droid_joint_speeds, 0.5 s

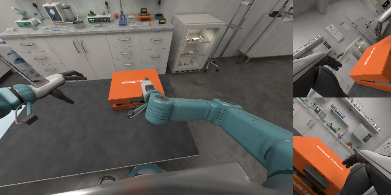R joints 58 22 -72 131 -4 -107 72, 467 -49 145, 39 0 -92, 92 0 39, 96, tips 15 -12 123, 21 106 124, 4 106 125. L joints 66 86 -68 129 57 -18 27, 489 252 202, 41 -29 -87, -71 49 -50, 96, tips 15 12 123, 21 -106 124, 4 -106 125. Torso joints 274. Base. Head -8 52. Camera 156 -10 521, 61 -9 -79, -14 -99 0

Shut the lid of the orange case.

[-0.11, -0.08, -0.13, -0.17, -0.17, 0.11, 0.08, 0.00, 0.000, 0.000, 0.000, 0.000, 0.000, 0.000, 0.000, 0.000, 0.000, 0.00, 0.00, 0.00, 0.00, 0.00, 0.00, 0.00, 0.00, 0.000, 0.000, 0.000, 0.000, 0.000, 0.000, 0.000, 0.000, 0.000, 0.000, 0.000, 0.000, 0.000, 0.00, 0.00]
